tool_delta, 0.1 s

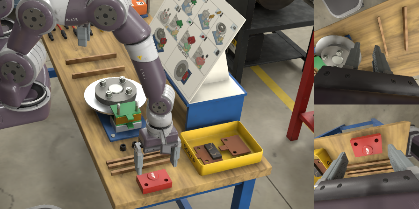R 53 988 1067, 0 100 0, -93 0 -36, 94. L -197 880 1552, 0 100 0, 16 0 99, 31. Base. Camera 1070, 3 59 81, 100 -6 0

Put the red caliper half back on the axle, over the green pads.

R500500504500500500500 L500500500 B500500500
